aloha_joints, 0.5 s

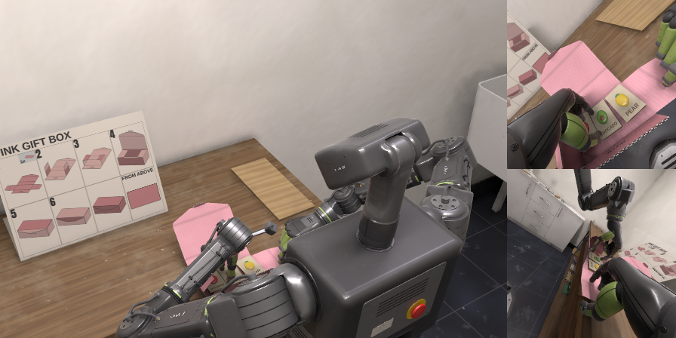R joints 81 56 -119 106 -19 25 77, 378 -115 11, 2 38 -92, 10 92 38, 26, tips 15 18 124, 15 75 125, 6 44 75, -10 40 66, -21 39 60. L joints 43 30 -63 120 26 -93 62, 412 66 27, -11 1 -99, -99 13 11, 21, tips 15 -21 124, 16 -71 125, 6 -43 74, -10 -40 66, -21 -39 60. Torso joints 451. Base. Camera -503 637 1166, 66 -46 -60, -54 -84 5
[0.752, 0.524, -1.106, 2.087, 0.462, -1.629, 1.082, 0.22, 0.015, -0.021, 0.124, 0.016, -0.071, 0.125, 0.006, -0.043, 0.074, -0.010, -0.040, 0.066, -0.021, -0.039, 0.060, 1.409, 0.985, -2.080, 1.843, -0.325, 0.428, 1.342, 0.27, 0.015, 0.018, 0.124, 0.015, 0.075, 0.125, 0.006, 0.044, 0.075, -0.010, 0.040, 0.066, -0.021, 0.039, 0.060, 0.451, 0.000, 0.000, 0.000]

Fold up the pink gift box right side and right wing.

[0.748, 0.521, -1.111, 2.070, 0.470, -1.625, 1.076, 0.27, 0.015, -0.021, 0.124, 0.014, -0.081, 0.126, 0.007, -0.043, 0.074, -0.010, -0.040, 0.067, -0.021, -0.040, 0.060, 1.834, 0.664, -2.504, 1.947, -0.419, 0.200, 1.745, 0.27, 0.015, 0.018, 0.124, 0.015, 0.075, 0.125, 0.006, 0.044, 0.075, -0.010, 0.040, 0.067, -0.021, 0.039, 0.060, 0.451, 0.000, 0.000, 0.000]
